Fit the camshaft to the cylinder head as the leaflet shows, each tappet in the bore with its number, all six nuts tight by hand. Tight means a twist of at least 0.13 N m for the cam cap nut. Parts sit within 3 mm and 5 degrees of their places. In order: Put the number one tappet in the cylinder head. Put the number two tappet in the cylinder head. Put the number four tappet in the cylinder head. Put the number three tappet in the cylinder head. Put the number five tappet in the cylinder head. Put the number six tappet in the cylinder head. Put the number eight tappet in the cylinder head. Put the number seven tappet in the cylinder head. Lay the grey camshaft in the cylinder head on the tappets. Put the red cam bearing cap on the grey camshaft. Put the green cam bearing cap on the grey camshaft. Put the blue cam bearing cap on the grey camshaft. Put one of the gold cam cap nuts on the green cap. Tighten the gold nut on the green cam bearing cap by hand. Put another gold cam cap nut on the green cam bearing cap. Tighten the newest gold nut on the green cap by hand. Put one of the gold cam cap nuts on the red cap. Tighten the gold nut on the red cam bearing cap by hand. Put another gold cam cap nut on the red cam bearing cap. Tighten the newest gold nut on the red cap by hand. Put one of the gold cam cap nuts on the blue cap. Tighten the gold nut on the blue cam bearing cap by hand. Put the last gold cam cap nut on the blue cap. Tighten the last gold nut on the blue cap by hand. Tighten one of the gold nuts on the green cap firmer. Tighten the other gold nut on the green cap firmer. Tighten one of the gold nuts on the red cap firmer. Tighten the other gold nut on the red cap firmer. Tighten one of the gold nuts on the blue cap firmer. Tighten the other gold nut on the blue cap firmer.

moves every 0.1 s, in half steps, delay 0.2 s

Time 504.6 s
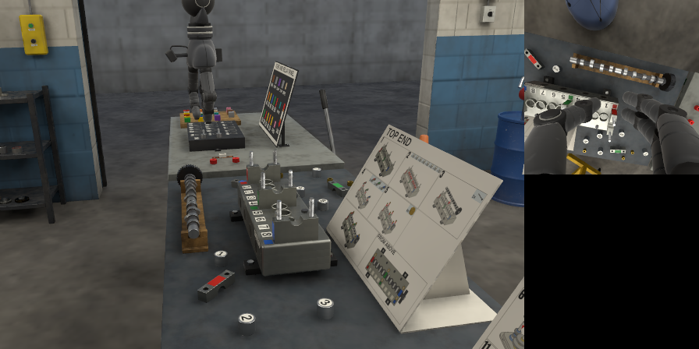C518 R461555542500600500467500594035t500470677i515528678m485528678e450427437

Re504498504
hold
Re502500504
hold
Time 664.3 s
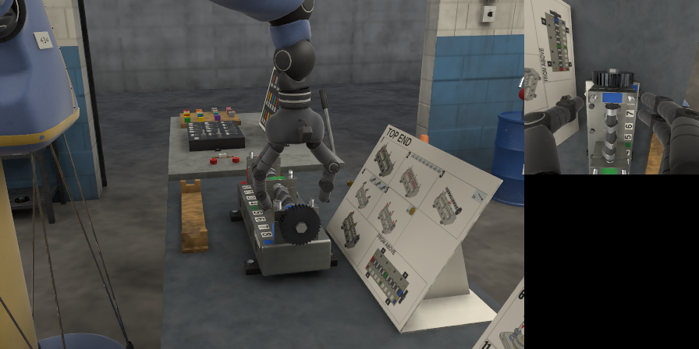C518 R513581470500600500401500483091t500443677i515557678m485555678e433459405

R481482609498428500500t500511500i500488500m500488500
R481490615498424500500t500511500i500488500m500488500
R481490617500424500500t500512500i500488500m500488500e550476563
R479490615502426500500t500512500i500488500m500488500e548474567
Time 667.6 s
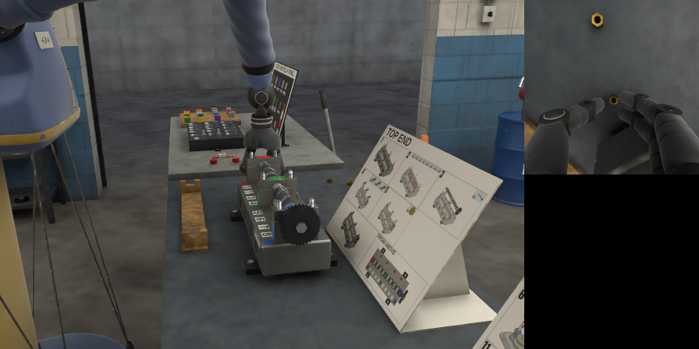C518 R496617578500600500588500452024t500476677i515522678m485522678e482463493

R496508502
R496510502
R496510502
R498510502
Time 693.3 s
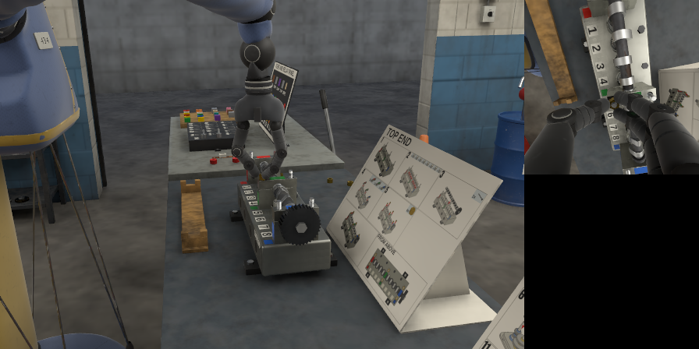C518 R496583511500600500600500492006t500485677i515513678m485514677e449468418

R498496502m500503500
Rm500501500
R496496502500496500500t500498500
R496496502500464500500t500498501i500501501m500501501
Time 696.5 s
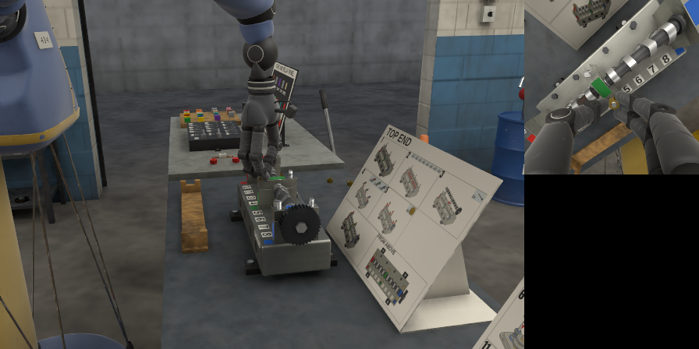C518 R497583512500600500445500417008t500484677i515515679m485514678e450452425

R498496500500594500500t500503499
R498496498500600500500t500504499i500496499e498520488
R498496498502600500500t500505498m500498499
R498496498502600500500t500506498i500495498e496514490
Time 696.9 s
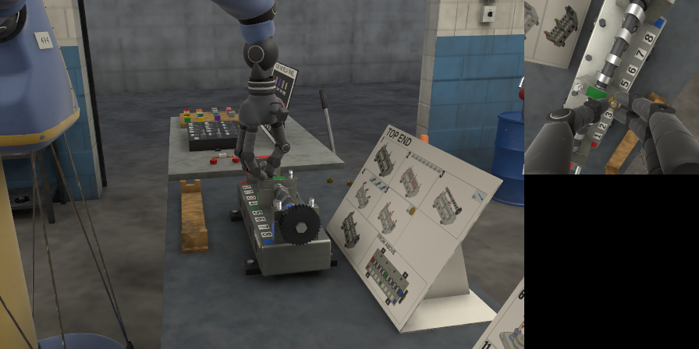C518 R498583511500600500411500455007t500485676i515514678m485513677e450454424

R498496498500600500500t500507497m500497499
R496496498500598500500i500495498
R496498498500598500500t500507497m500497499
R494498498500600500500e498516492
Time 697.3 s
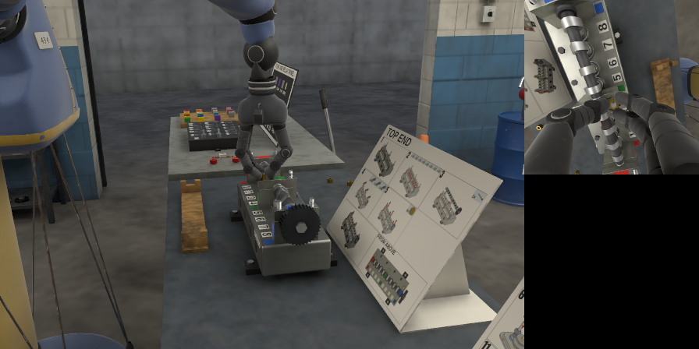C518 R498583511500600500404500526005t500485676i515513677m485512677e450456422

R494496500500600500500
R494496500500600500500i500497499
R494496500502598502500e498516492
R492498500502598502500
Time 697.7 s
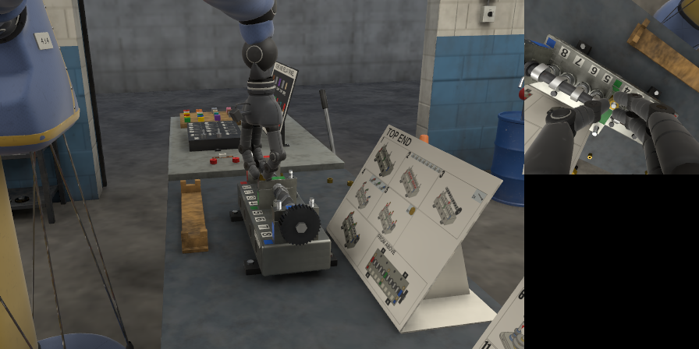C518 R497583510501600500446501584004t500485676i515512677m485512677e449460420

R492496502500600500500
R492496502500600500500e498518492
R494498502502598500500e496512492
R494498504502596500500t500505498
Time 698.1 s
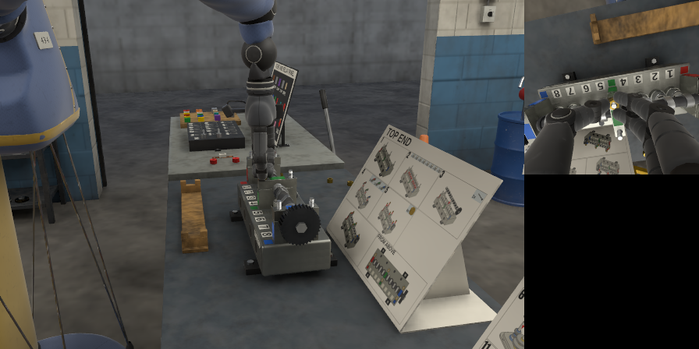C518 R497583510500600500516500599004t500486676i515512677m485513677e449463419

R496496504500566500500t500502499i500499499m500498499e500504498
R498494504500528500500t500499500i500501500m500500499e500488504
R498494504500506500500t500498500i500502500m500501500
R498494504t500497500i500504500m500502500
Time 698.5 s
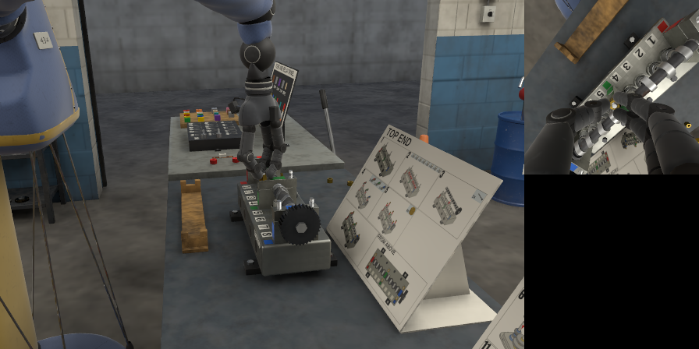C518 R496583510500600500566500575005t500486676i515512677m485514677e449464418

Rt500497500i500505500m500504500
Rt500497500
R498496502i500503500
R498482502t500495501i500505501m500505501
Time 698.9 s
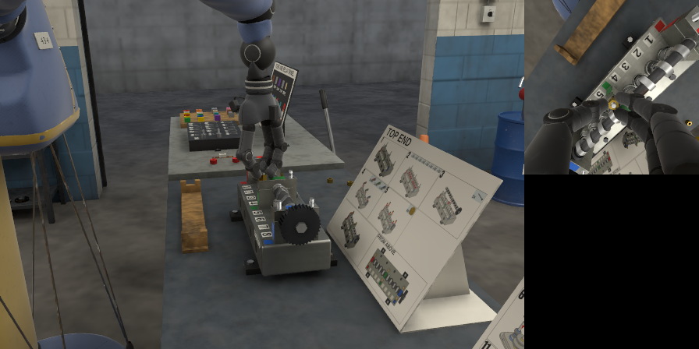C518 R496583510500600500567500575011t500483676i515516677m485516677e449462419

R500462506500496500500i500505501e494470502
R511454522500478500500t500496501m500504501e505442526
R523456541498454500500e521446545
R536474557498436500500e536468557
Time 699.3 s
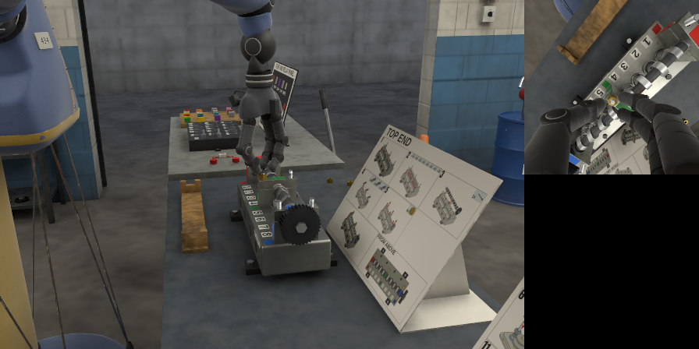C518 R497578511500600500564500576021t500478677i515521678m485521678e448460419

R542496563498428500500t500499500i500501500e542486561
R546508561500424500500e542492563
R548508557500422500500
R550506553500422498500e538508555
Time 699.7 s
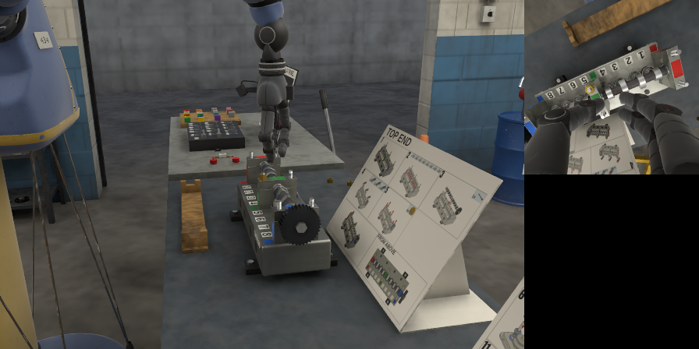C518 R505575522500600500523500597023t500477677i515522678m485522678e455451431

R549508549500422498500
R555508540500422498500
R559506534500422498500
R561508528500422498500e524492555
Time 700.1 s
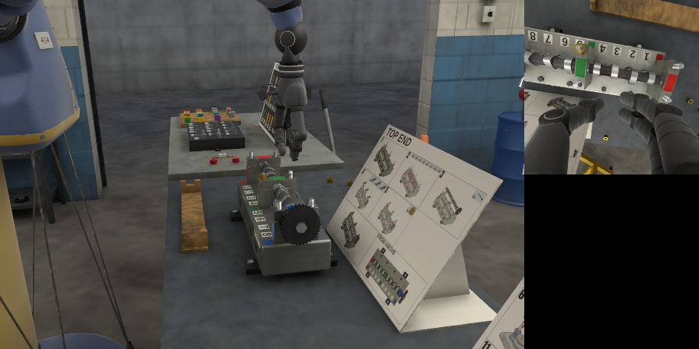C518 R516577533499600500466500594024t500476677i515522678m485522678e463450444

R563508522500422498500e522490555
R565506520500422498500e522492557
R566506516500422498500e522494557
R566506516500422498500e522496561
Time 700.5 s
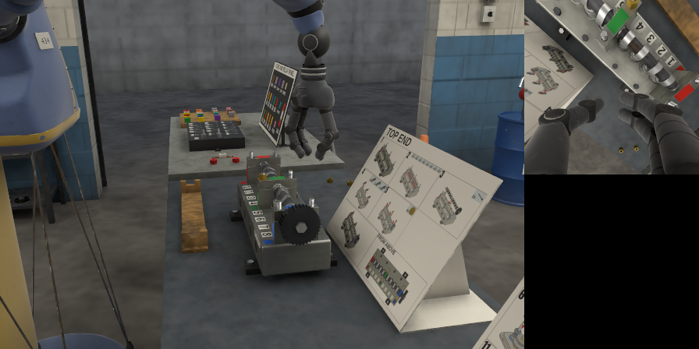C518 R530580538499600500420499560024t500476677i515522678m485522678e469448457

R566508516500422498500e520498563
R566508514500422496500e520500565
R566508516500422496500e520500569
R566506516500422498500e518502571
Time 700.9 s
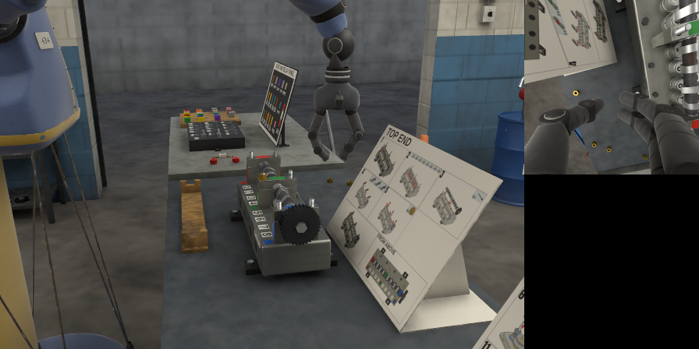C518 R545582541499600500400499507024t500476677i515522678m485522678e473446470

R566508516500422498500e518508577
R568508514500422498500e518514579
R566510514500422498500e518520579
R562530514500428496500e524550565
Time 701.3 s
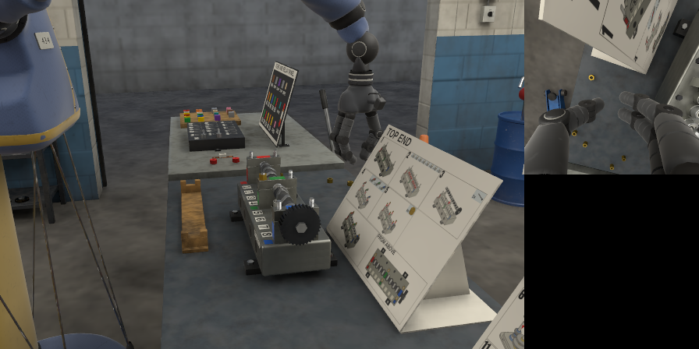C518 R560584544499600500413499451024t500476677i515522678m485522678e476446485

R556560512500434496500e529588549
R542588509500450498500e531616533
R526602505500468498500e526626515
R510596502500484498500e520622503
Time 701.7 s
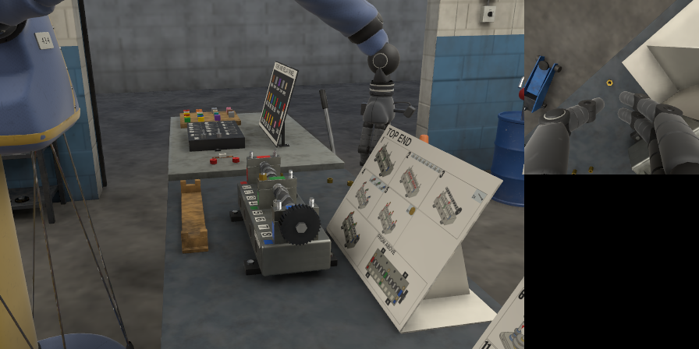C518 R573593547499600500448499415024t500476677i515522678m485522678e481454499

R502580500500494496500e512606498
R498556500500498496500e506588498
R496538500e504566500
R498518500e502542506
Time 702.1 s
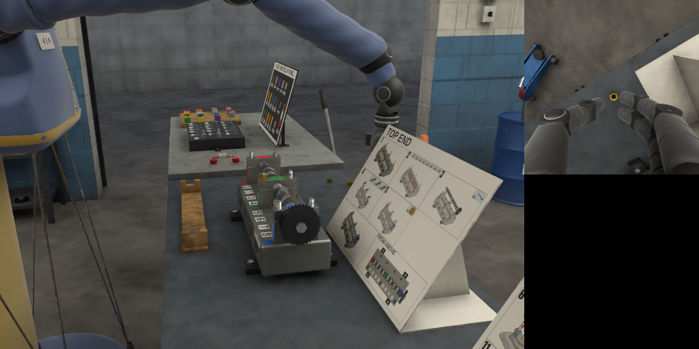C518 R576613548500600500458500409024t500476677i515522678m485522678e485476500

hold
R496500502
hold
hold
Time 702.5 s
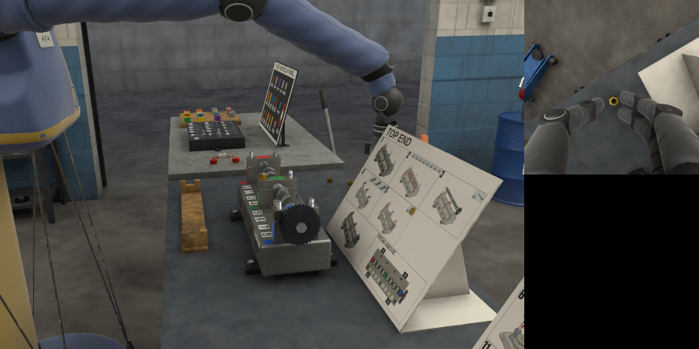C518 R576617548500600500458500409024t500476677i515522678m485522678e485484499

hold
R496498502500494500500
R496500504500486500500e502520512
R494502504498478500500e502526512
R494506504498472500500
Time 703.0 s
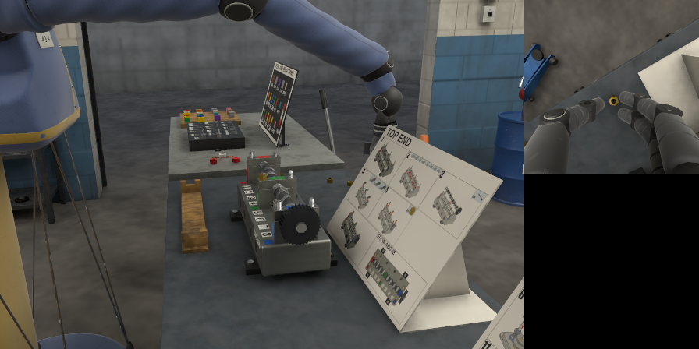C518 R576617548500600500459500409024t500476677i515522678m485522678e485484499

R492510504500472500500e500524510
R496506504500476500500e500530510
R494518502500484500500
R496522504500492500500
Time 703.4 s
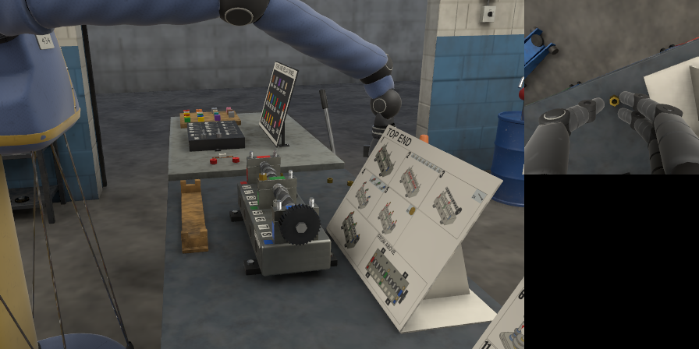C518 R575618548500600500477500403024t500476677i515522678m485522678e485486499

R498510502
hold
R496498500
Rt500505500i500496500m500496500
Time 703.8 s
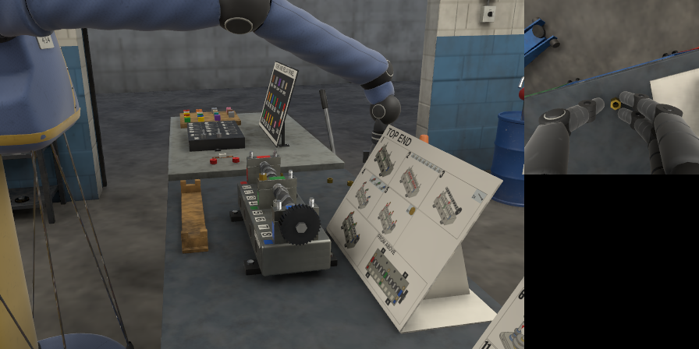C518 R575622549500600500485500401024t500476677i515522678m485522678e485490499

Rt500506500i500495500m500495500
Rm500495500
Rt500506500i500495500m500495500
Ri500495500m500495500
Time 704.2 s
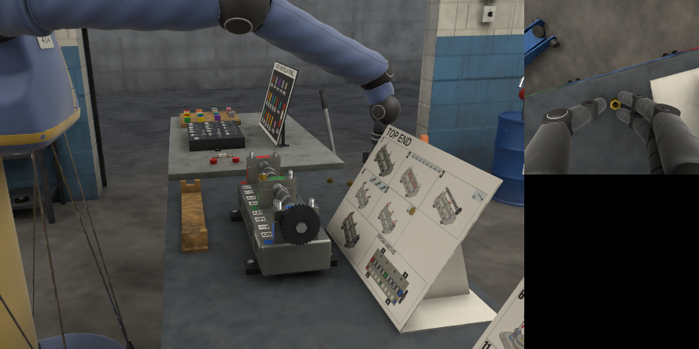C518 R575622549500600500484500401016t500481677i515519678m485519678e485490499

Ri500495500
Rt500503498i500498499m500498499
Rt500506497i500497498m500496498
R496494500t500508497i500496498m500495498
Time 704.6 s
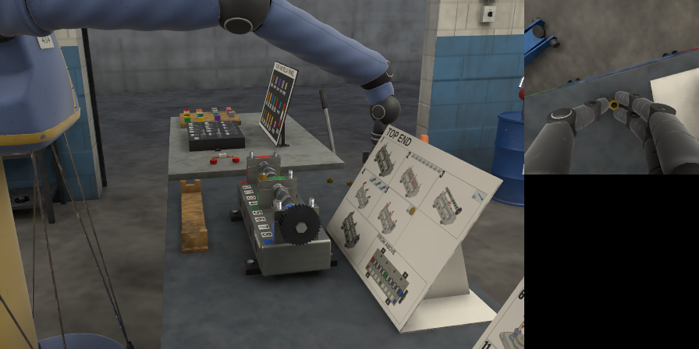C518 R575622549500600500484500401008t500484677i515514678m485514678e485490499

R496478502
R494456502500498500500i500496499
R490428502500496500500i500495498m500495498
R480408505500494500500m500494498
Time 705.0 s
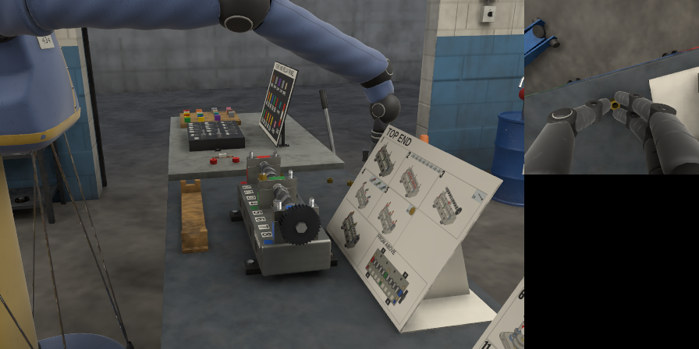C518 R575620549500600500484500401004t500488676i515514677m485513678e485489499

R462404505500488500500t500506497m500495498
R442412508500482500500
R424430506500474502500
R410448503500468502500
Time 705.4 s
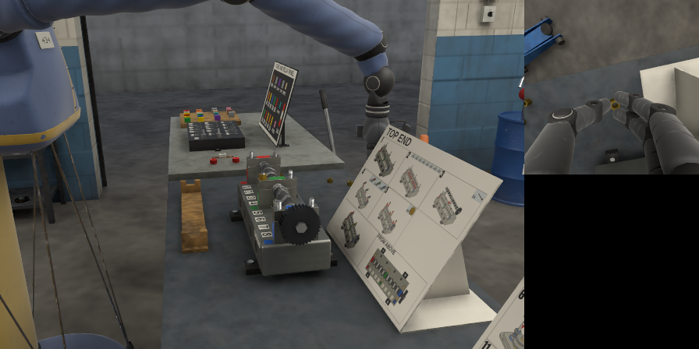C518 R569602549501600500491500400004t500488676i515514677m485513677e484476491

R408462489500464502500
R411464473500464502500
R417466460498462502500
R421466452498462502500
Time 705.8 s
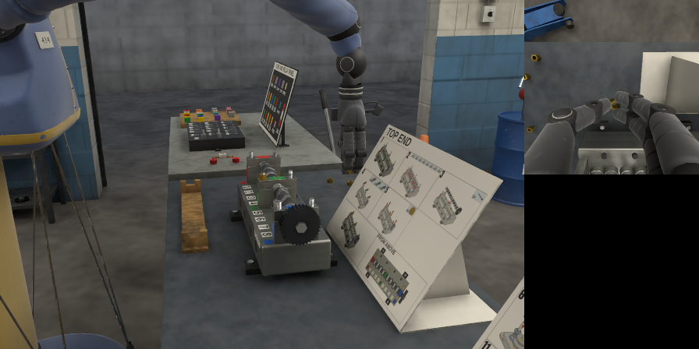C518 R551592548501600500515500401003t500488675i515514677m485513677e479463477

R424466448500462502500
R426466444500462502500
R428466440500464504500e460464433
R430466438500464504500
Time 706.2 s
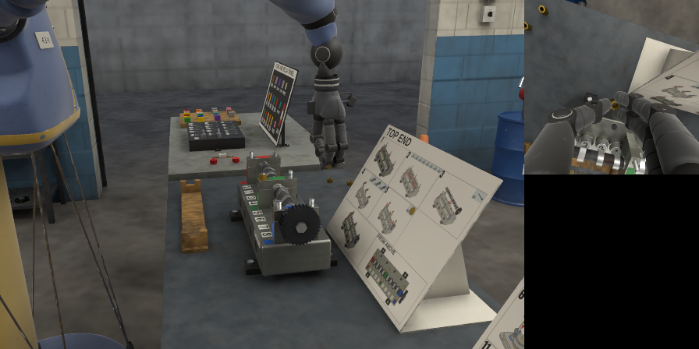C518 R535585537502600500541499409003t500488675i515514677m485513677e472454461

R432464438498462502500
R434468438498464502500
R442474446498468502500
R453484455500474502500
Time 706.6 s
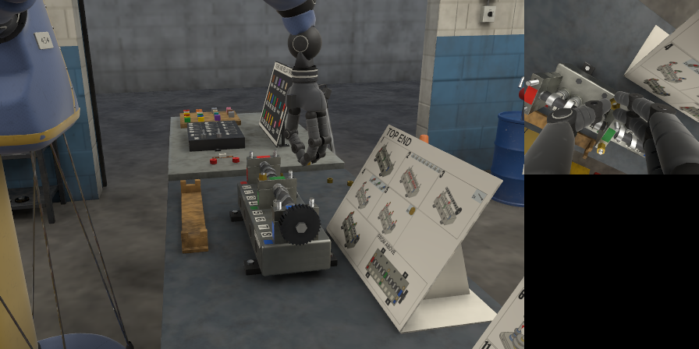C518 R521578524501600500564499423003t500488675i515514677m485513677e462446445

R467496471500482502500
R479506483498490502500
R490504494
hold
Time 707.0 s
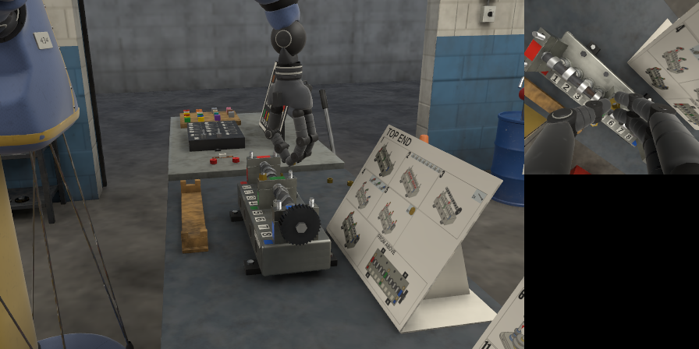C518 R513576515501600500576500435003t500488675i515514677m485513677e455444434

hold
hold
R496502500
R498506500
R498510500
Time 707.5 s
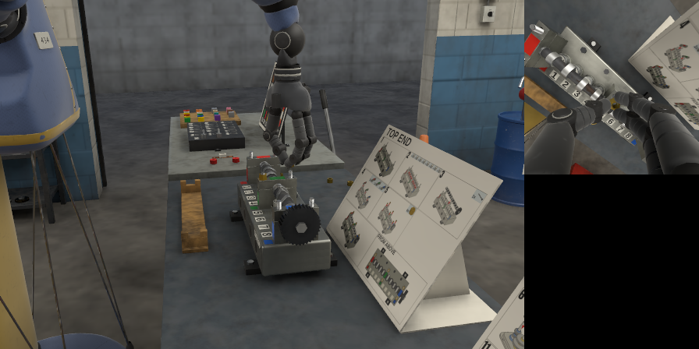C518 R512577515500600500576500435003t500488675i515514677m485513677e454444434

R498508502
R496508502
R498508502
R498510502
